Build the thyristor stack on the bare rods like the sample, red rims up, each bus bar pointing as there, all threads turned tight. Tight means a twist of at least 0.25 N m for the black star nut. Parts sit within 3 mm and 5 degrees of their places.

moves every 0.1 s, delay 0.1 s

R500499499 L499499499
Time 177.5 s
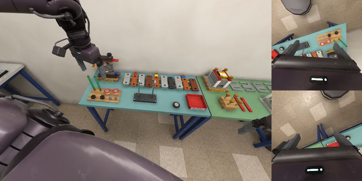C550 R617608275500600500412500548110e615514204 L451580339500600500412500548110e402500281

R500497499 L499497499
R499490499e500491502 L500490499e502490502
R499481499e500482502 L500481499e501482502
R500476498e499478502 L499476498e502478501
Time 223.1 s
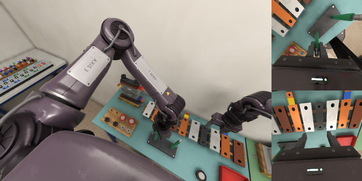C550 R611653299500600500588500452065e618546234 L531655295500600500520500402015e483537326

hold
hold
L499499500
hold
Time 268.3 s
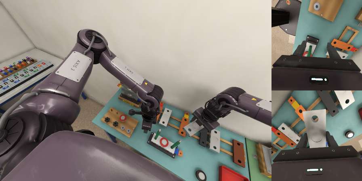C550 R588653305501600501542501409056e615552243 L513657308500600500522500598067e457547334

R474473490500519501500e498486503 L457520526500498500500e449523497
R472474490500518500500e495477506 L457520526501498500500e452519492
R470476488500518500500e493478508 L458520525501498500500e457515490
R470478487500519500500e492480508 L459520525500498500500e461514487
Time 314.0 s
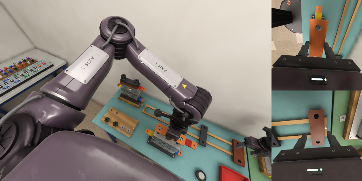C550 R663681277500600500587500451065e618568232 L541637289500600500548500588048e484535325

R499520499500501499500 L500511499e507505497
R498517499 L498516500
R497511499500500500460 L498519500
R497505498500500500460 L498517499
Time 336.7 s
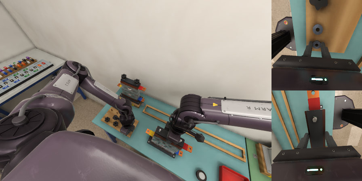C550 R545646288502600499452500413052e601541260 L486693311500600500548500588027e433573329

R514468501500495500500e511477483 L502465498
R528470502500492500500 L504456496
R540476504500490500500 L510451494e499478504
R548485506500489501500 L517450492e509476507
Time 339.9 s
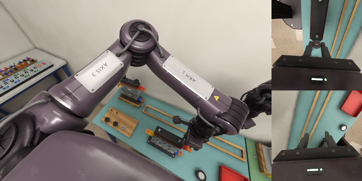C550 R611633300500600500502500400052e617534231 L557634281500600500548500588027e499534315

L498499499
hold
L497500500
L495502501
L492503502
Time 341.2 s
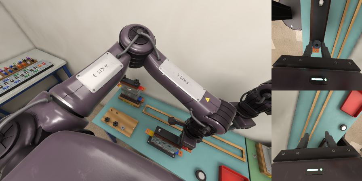C550 R611633300500600500502500400052e617534231 L554640282500600500548500588027e497537317

hold
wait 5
L497500499
hold
hold
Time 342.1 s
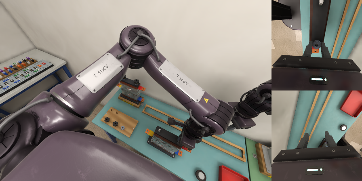C550 R611633300500600500502500400052e617534231 L554641282500600500548500588027e497538317

L497503499
L497507499
L497509499
L497508499500500500514
hold
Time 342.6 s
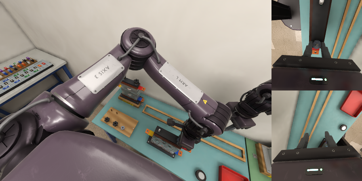C550 R611633300500600500502500400052e617534231 L554643282500600500548500588027e498540317

L497501499
hold
hold
hold
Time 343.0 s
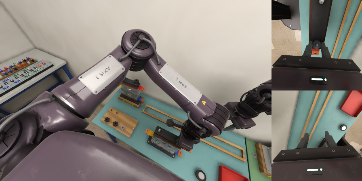C550 R611633300500600500502500400052e617534231 L554644282500600500548499588034e498540317

hold
hold
hold
L499499500
L500499500
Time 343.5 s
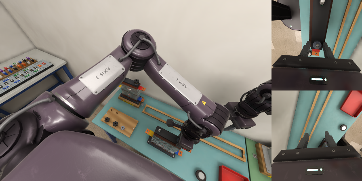C550 R611633300500600500502500400052e617534231 L554644282500600500548500588041e498540317

hold
hold
hold
L498487499
L496475500
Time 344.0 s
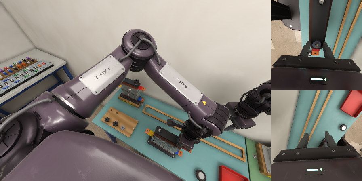C550 R611633300500600500502500400052e617534231 L555644282500600500548500588041e498540317

L485472505e484481507
L471475511e474481513
L460484516e464487519
L452494519e458493521
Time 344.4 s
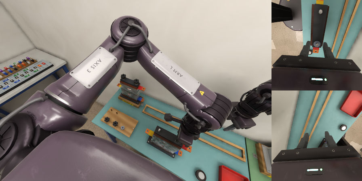C550 R611633300500600500502500400052e617534231 L548633285500600501548499588041e491533320

L450503520e457498519
L451509520e457502517
L452515519e458506514
L453519518e458510512
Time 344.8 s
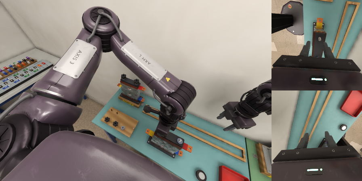C550 R611633300500600500502500400052e618534231 L528634294501600500548499588041e472531329

L455523517e460512509
L456526517e460513507
L458529517
L460531516e458530503
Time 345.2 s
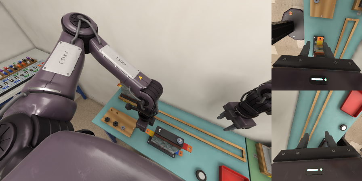C550 R611633300500600500502500400052e618534231 L508644302501600500548500588041e453536333

L462534515e453539500
L463536515e452541495
L465538514e457537489
L466539513e462530487
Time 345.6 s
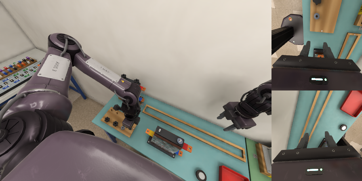C550 R611633300500600500502500400052e618534231 L491659309500600500548500588041e432551332

L470538512e470526486
L474536511e479519489
L480529508e489512493
L487519505e493509495
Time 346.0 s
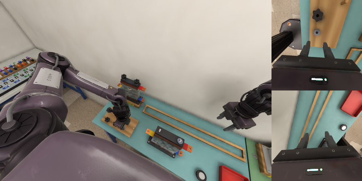C550 R612633300500600500502500400052e618534231 L478677315500600500548500588041e419563327

L494509502e496506497
Le500503499
hold
hold
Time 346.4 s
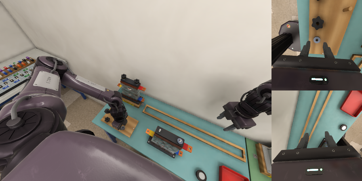C550 R612633300500600500502500400052e618534231 L474682316500600500548500588041e416565325

hold
hold
L501499499
hold
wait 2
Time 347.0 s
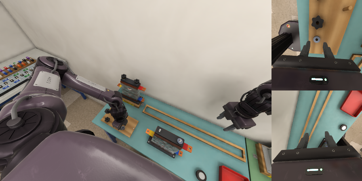C550 R612633300500600500502500400052e618534231 L475682316500600500548500588041e416565325

L500508499
L500517499
L500519498
L500518499
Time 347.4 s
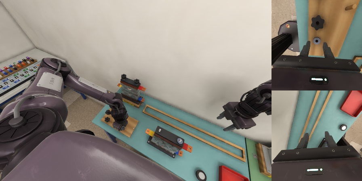C550 R612633300500600500502500400052e618534231 L475687316500600500548500588041e418567326

L500515499
L500511498
L499505499
hold
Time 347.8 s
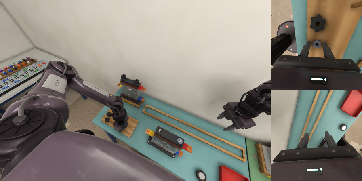C550 R611633300500600500502500400052e618534231 L475693316500600500548500588041e421571326

hold
L500499499500500500460
hold
L500500500
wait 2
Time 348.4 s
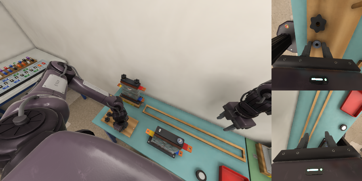C550 R612633300500600500502500400052e618534231 L475693316500600500548500588028e421571326

hold
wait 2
L500491499
L500480498
L503467498
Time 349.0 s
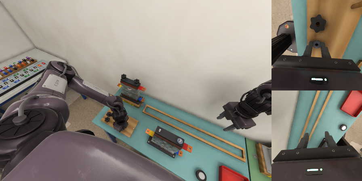C550 R612633300500600500502500400052e618534231 L475692316500600500548500588027e420571326

L508458496e495481502
L515454493
L521455491
L526456489
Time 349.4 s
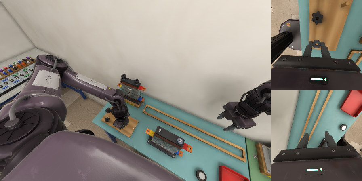C550 R612633300500600500502500400052e618534231 L479675315501600500548499588027e418563326

R500500499 L529458488
L530459488e530486513
L531460487e535481513
Re499500503 L533461486e541471512
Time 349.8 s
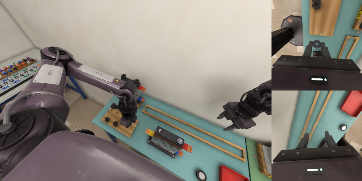C550 R611633300500600500502500400052e618534231 L491656310500600500548499588027e426557330

L534462486e545462508
L534464486e543460503
L535465485e541462498
L537467484e542463493
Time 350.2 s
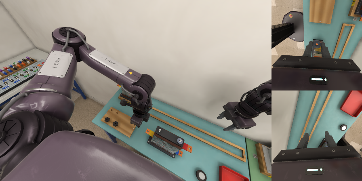C550 R611633300500600500502500400052e618534231 L506639304500600501548500588027e445542334

L539470484e542470490
L540476484e540483490
L539484485e538494491
L530501488e533503493
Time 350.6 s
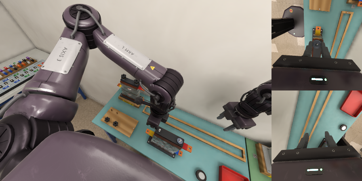C550 R611633300500600500502500400052e618534231 L524626298500600500548500588027e464529330

L520516492
L509522496
L501519499
L498511499
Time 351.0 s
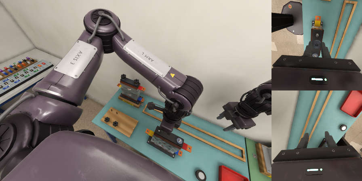C550 R611633300500600500502500400052e617534231 L534631294500600500548500588027e475533328

L498503499
hold
hold
hold
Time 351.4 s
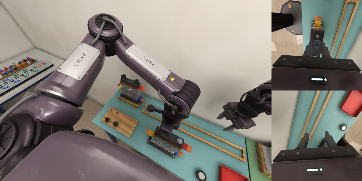C550 R611633300500600500502500400052e618534231 L534634294500600500548500588027e476534328

hold
L497499500
hold
L497500500
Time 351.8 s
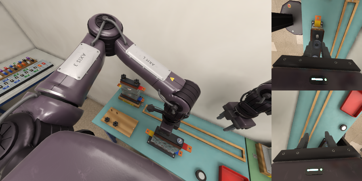C550 R611633300500600500502500400052e617534231 L534634294500600500548500588027e476534328

L498500500
hold
hold
L496501501
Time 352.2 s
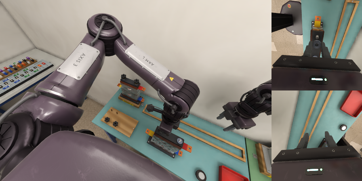C550 R611633300500600500502500400052e618534231 L533634294500600500548500588027e475534328

L494503503
L493504503
L493504503
L495506501
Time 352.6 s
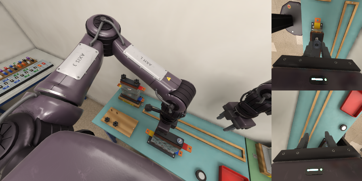C550 R611633300500600500502500400052e618534231 L532635295500600500548500588027e474535329

L497508500
L499507500
L499505500
L498505499
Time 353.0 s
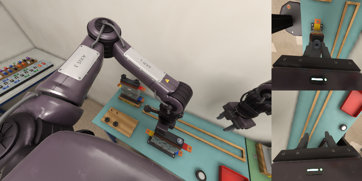C550 R611633300500600500502500400052e618534231 L531639296500600500548500588027e474537330

L498504499
hold
hold
hold
L499504499
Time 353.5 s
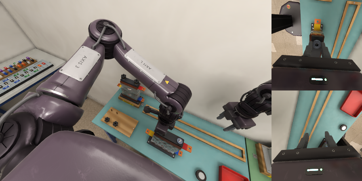C550 R611633300500600500502500400052e618534231 L531640296500600500548500588027e474538330

L499507499
L498508500
L498507500500500500514
hold
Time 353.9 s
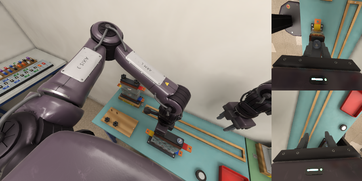C550 R611633300500600500502500400052e618534231 L531643296500600500548500588027e475540330

L499501499
hold
hold
hold
